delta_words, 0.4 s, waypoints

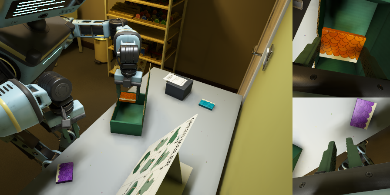R -213 566 486, 9 100 -1, -78 6 -62, 20. L -40 583 751, 0 100 1, 99 0 -10, 73. Base. Camera 705, 4 62 79, 100 -7 0

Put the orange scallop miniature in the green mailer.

R right 0 tipaway 0 L left 1 up 1 near 11 tipaway 0 close 6 B500500500
